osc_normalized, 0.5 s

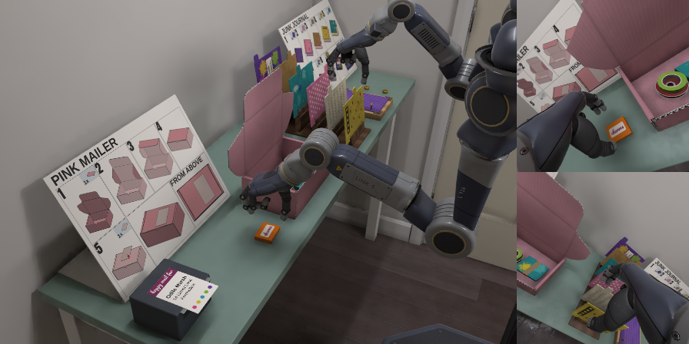R 493 -236 244, 0 0 -100, 100 1 0, 74, tips 15 2 124, 24 91 125, 6 91 126, -10 41 66, -21 39 59. L 510 203 73, 2 0 -100, -100 -9 -2, 60, tips 15 -9 124, 24 -85 126, 6 -85 125, -10 -40 66, -22 -39 60. Base. Camera 75 1045 815, 40 -73 -56, -88 -48 -1

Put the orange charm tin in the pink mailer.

[0.000, 0.000, 0.000, 0.000, 0.000, 0.000, -0.54, 0.000, 0.000, 0.000, 0.000, 0.000, 0.000, 0.000, 0.000, 0.000, 0.000, 0.000, 0.000, 0.000, 0.000, 0.000, 0.000, 0.003, -0.038, 0.000, 0.000, 0.000, -0.26, 0.000, 0.000, 0.000, 0.000, 0.000, 0.000, 0.000, 0.000, 0.000, 0.000, 0.000, 0.000, 0.000, 0.000, 0.000, 0.000, 0.000, 0.000]
